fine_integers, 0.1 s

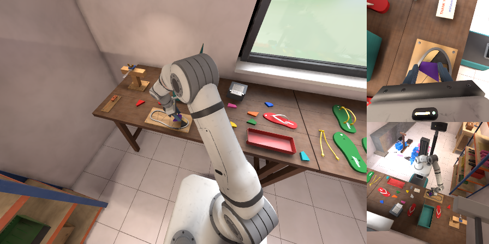R 486 347 58, 15 -41 -90, -93 -36 1, 50. Base. Camera -5 171 685, 58 17 -80, 28 -96 0
48598,34691,5782,23372,-15993,5333,5017,0,0,0

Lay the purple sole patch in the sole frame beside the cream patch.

48620,34748,5622,23346,-16038,5321,4715,18,-2,-3
